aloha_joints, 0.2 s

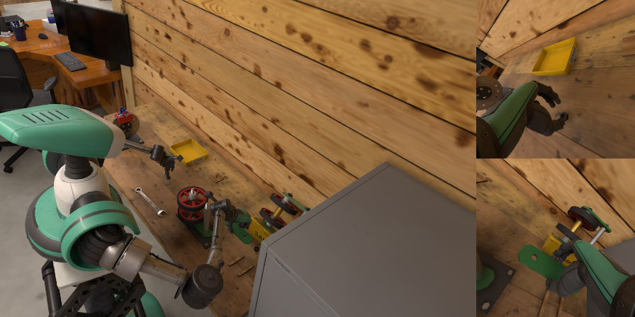R joints 63 41 -76 102 37 -65 56, 530 -92 121, -1 0 -100, 98 18 -1, 39, tips 15 21 124, 24 74 125, 6 74 125, -10 43 56, -22 42 51. L joints 19 71 -42 105 25 -71 95, 434 441 43, 0 0 -100, -60 -80 0, 29, tips 15 -25 124, 24 -69 125, 6 -69 125, -10 -40 66, -22 -39 60. Torso joints 316. Base. Camera 6 -877 1218, 42 67 -62, 87 -49 7
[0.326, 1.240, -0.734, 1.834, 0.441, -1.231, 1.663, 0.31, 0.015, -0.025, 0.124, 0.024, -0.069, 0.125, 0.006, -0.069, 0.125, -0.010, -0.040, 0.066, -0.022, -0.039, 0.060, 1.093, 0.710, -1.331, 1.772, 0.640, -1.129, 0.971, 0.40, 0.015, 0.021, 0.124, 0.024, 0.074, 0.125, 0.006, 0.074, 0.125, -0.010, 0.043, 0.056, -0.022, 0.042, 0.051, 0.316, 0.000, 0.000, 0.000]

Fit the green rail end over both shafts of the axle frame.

[0.324, 1.240, -0.734, 1.834, 0.441, -1.229, 1.664, 0.31, 0.015, -0.025, 0.124, 0.024, -0.069, 0.125, 0.006, -0.070, 0.125, -0.010, -0.040, 0.065, -0.021, -0.039, 0.060, 1.149, 0.562, -1.323, 1.702, 0.646, -1.222, 0.992, 0.25, 0.016, 0.041, 0.119, 0.023, 0.063, 0.123, 0.006, 0.064, 0.122, -0.010, 0.043, 0.056, -0.021, 0.041, 0.052, 0.317, 0.000, 0.000, 0.000]
